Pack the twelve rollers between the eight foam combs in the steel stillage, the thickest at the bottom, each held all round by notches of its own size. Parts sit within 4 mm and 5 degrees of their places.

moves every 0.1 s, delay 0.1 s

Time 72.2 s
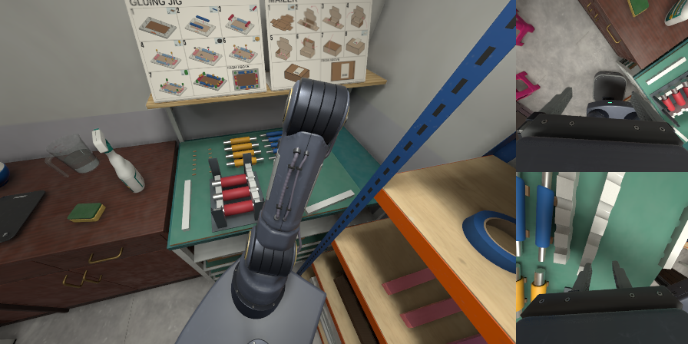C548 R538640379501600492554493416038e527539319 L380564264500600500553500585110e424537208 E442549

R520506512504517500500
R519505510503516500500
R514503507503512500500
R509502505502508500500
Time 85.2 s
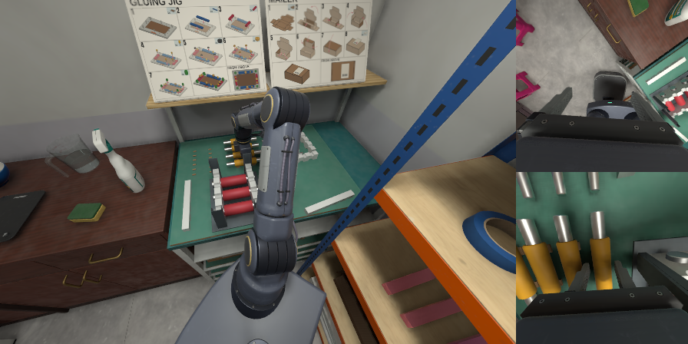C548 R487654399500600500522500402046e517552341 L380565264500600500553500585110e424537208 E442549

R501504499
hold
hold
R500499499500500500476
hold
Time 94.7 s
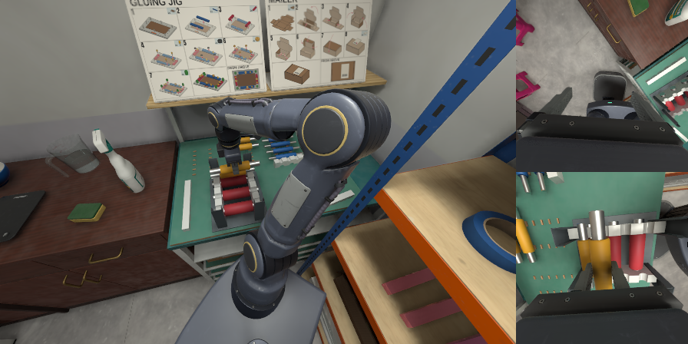C548 R483621349501600505523504403033e532534296 L380565264500600500553500585110e424537208 E442549

R506515449496501501500
R505515455
R505515462497500500500
R503512478
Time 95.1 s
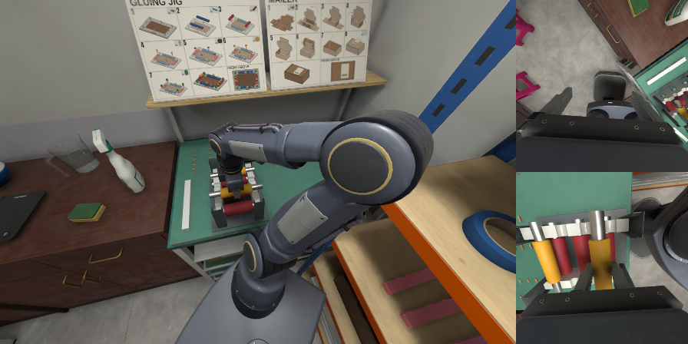C548 R484628332501600500522500403033e536534285 L380565264500600500553500585110e424538208 E442549

R501510491
R501506498
R501502499
hold
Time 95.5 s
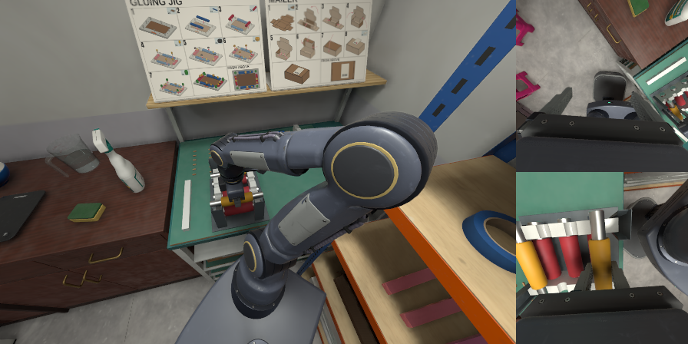C548 R484630331501600500522500403033e536534285 L380565264500600500553500585110e424538208 E442549

hold
hold
hold
R501499500
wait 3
R501508499500500501500
R501516499
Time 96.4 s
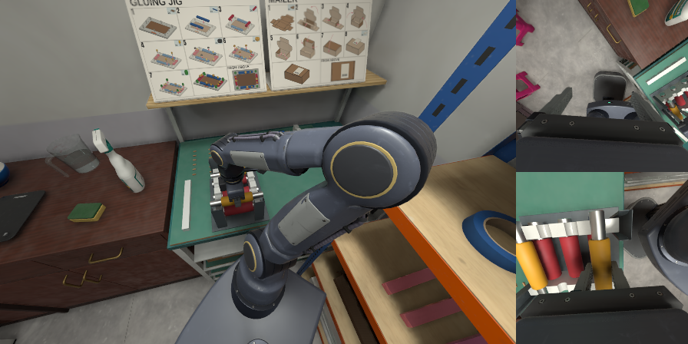C548 R485633331500600500522500402033e536534286 L380565264500600500553500585110e424538208 E442549

R501519499
R501516499500500500510
R501509499500500500508
hold
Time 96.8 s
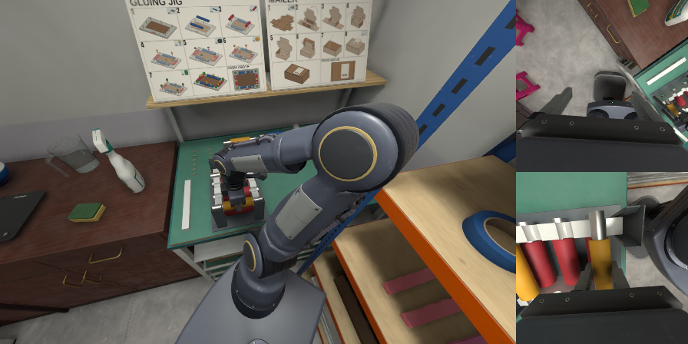C548 R485639331500600500522500403034e534534291 L380565264500600500553500585110e424538208 E442549

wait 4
R501499499
hold
hold
R501491499
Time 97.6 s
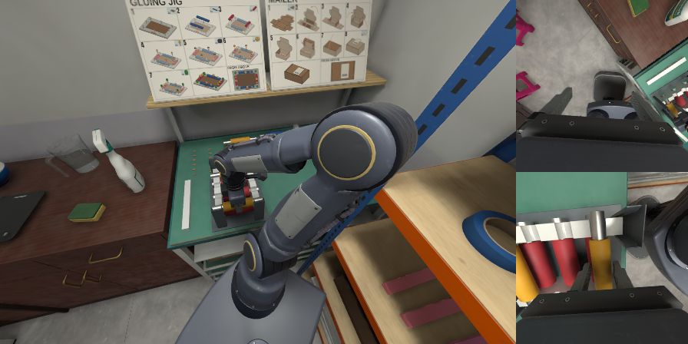C548 R485638331500600500522500403041e534534291 L380565264500600500553500585110e424538208 E442549

R501483499
R500479499
R500482501500500501505
R498485512500500502500
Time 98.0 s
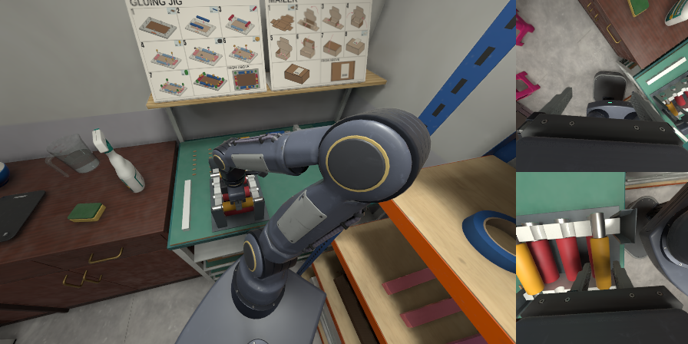C548 R485632331500600500522500402041e536534286 L380565264500600500553500585110e424538208 E442549

R496490524500501503500
R493494537499501505500
R491496546499500507500
R490497551499500508500
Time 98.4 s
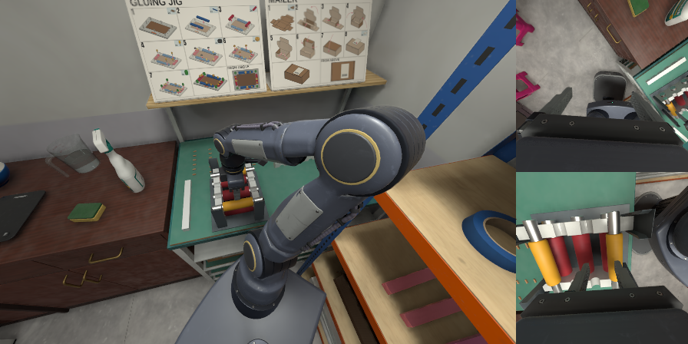C548 R482628343494600499521500402046e532534294 L380565264500600500553500585110e424537208 E442549

R491498552499501508500
R491500552500501508500
R491501552500500509500
R492502552500500510500
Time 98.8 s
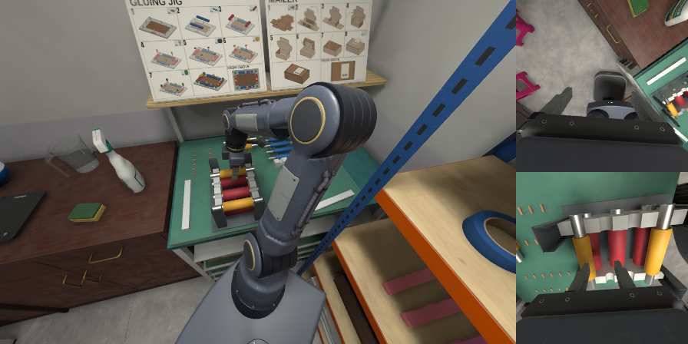C548 R478628366482598497521501402046e526536310 L380565264500600500553500585110e424537208 E442549

R493503552501500510500
R496507552502500511500
R500511551503499513500
R504515549504499515500
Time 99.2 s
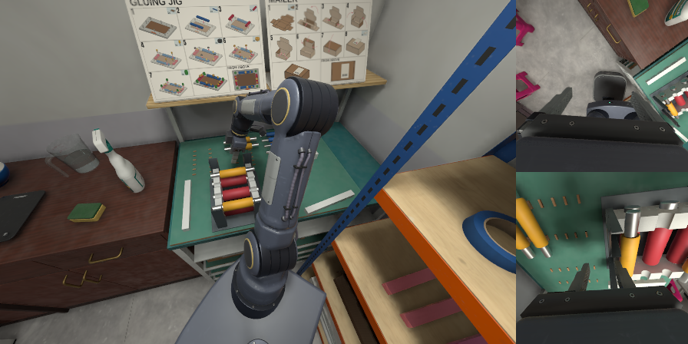C548 R475631391464593498521506402046e521542326 L380565264500600500553500585110e424537208 E442549

R507519547505499516500
R508521544505499515500
R507520539505500513500
R505515528503500509500
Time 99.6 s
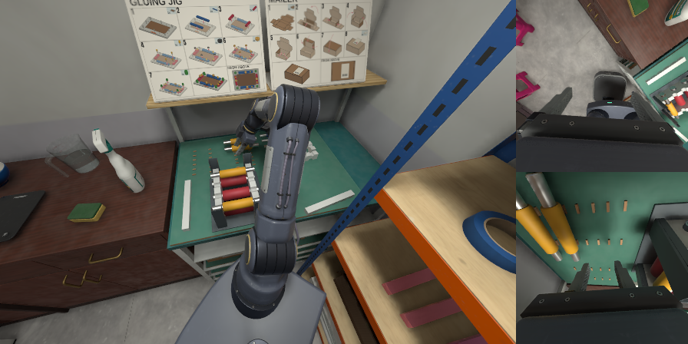C548 R478639408447585502520515403046e522553341 L380564264500600500553500585110e424537207 E442549

R503509518501500505500
R501503509500500503500
hold
R500499499
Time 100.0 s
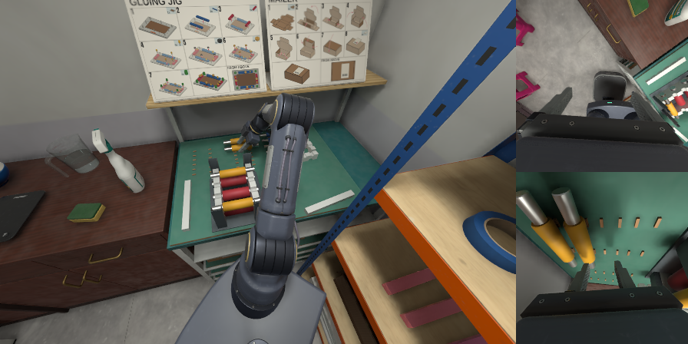C548 R479643416441581503519518404046e523558346 L380564264500600500553500585110e424537207 E442549

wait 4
R500498498
hold
hold
hold
R501502505499499501500
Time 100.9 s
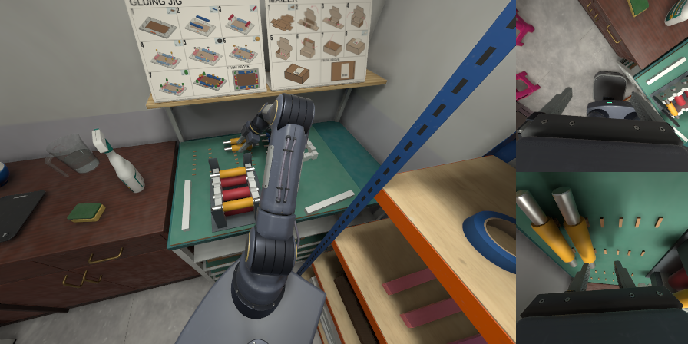C548 R479643416441581503519518404046e523557345 L380564264500600500553500585110e424537207 E442549

R502506513498498501500e503518515
R503511521497498501500
R503513524496498500500
R502513517
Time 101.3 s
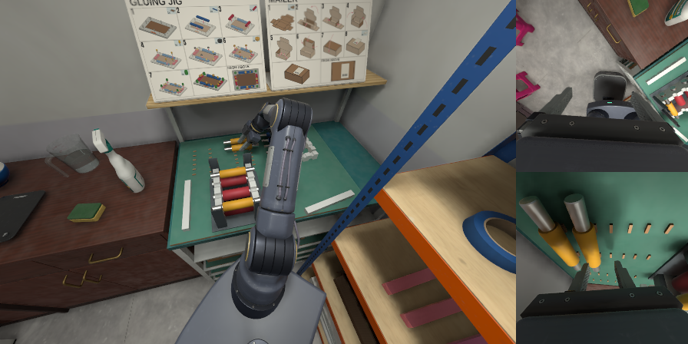C548 R480646423440580499521515403046e523568354 L380564264500600500553500585110e424537208 E442549

R500512508499500499500
R500512503
R500512501500500500500
R500508500
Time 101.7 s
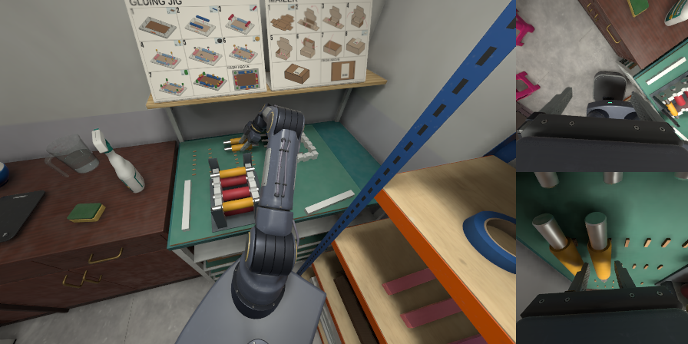C548 R480652427441581497522512403046e522573357 L380564264500600500553500585110e424537207 E442549

hold
hold
R500498498500500500476
hold
